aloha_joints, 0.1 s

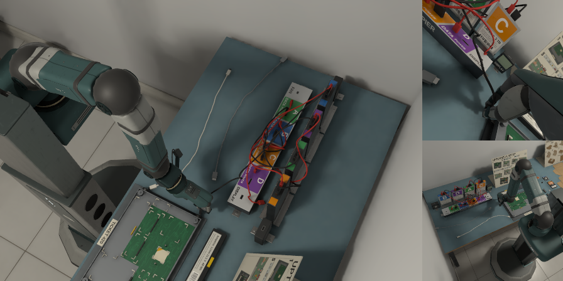R joints 93 61 122 -43 -5, 47 -464 30, -6 -7 -100, 1 -100 7, 0, tips 13 35 126, 17 52 126, 6 44 68. Torso joints 768. Base. Camera -303 -807 1431, 36 28 -89, 49 -87 -7
[1.625, 1.056, 2.124, -0.755, -0.085, 0.00, 0.013, 0.035, 0.126, 0.017, 0.052, 0.126, 0.006, 0.044, 0.068, 0.768, 0.000, 0.000, 0.000]

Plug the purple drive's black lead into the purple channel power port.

[1.628, 1.053, 2.126, -0.754, -0.087, 0.00, 0.016, 0.046, 0.123, 0.017, 0.045, 0.124, 0.006, 0.044, 0.068, 0.768, 0.000, 0.000, 0.000]
